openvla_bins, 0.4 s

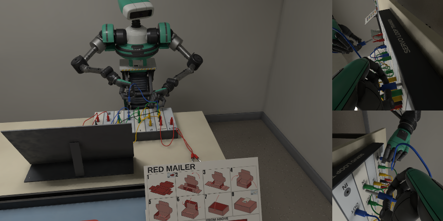R -218 -64 1732, 23 92 -31, 96 -15 25, 2, tips 18 34 106, 19 56 108, 6 45 63, -10 43 56, -22 42 51. L -52 -17 1778, 6 83 -55, 99 3 17, 2, tips 16 -34 106, 19 -57 107, 6 -45 63, -10 -43 56, -22 -42 51. Base. Camera 924, 0 -88 -48

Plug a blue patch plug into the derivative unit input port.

128 128 128 128 128 128 0 128 128 128 128 128 128 128 128 128 128 128 128 128 128 128 128 137 133 128 128 128 0 129 124 125 129 132 125 128 128 128 128 128 128 128 128 128 128 128 128
